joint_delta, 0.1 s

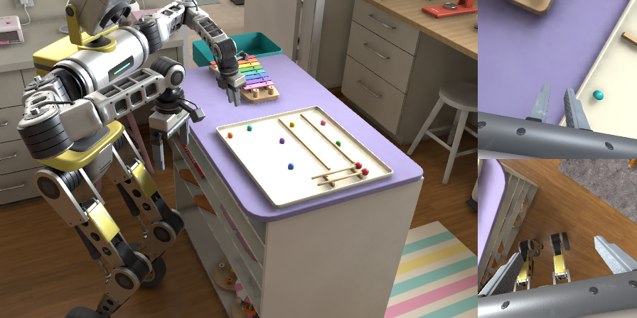R joints 111 50 -91 118 -71 97 -111, 363 -176 1018, 0 0 -100, 0 -100 0, 110. L joints 101 99 -113 137 -111 86 102, 278 394 857, 9 18 -98, 89 -46 -1, 23. Torso joints 359. Base. Camera 902 -1056 1719, -31 76 -58, 92 40 2

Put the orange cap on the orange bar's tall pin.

R500500500500500500499500 L482361501512520494655500 B500500500
